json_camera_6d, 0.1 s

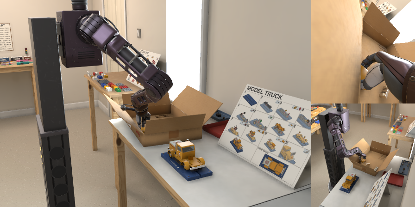R -73 126 1538, 1 97 24, 12 -24 96, 39, tips 13 14 104, 20 65 105, 6 65 105, -8 33 51, -18 33 46. Base. Camera 575, -1 -96 -28
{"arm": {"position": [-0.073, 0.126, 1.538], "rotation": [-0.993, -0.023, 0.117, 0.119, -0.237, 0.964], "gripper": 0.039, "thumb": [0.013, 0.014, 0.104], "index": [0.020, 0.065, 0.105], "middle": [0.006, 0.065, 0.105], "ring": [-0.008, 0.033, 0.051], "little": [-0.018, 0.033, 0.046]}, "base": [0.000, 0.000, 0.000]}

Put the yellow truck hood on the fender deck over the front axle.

{"arm": {"position": [-0.073, 0.123, 1.536], "rotation": [-0.993, -0.023, 0.117, 0.119, -0.237, 0.964], "gripper": 0.024, "thumb": [0.014, 0.029, 0.101], "index": [0.019, 0.056, 0.104], "middle": [0.005, 0.058, 0.103], "ring": [-0.008, 0.033, 0.049], "little": [-0.018, 0.033, 0.044]}, "base": [0.000, 0.000, 0.000]}
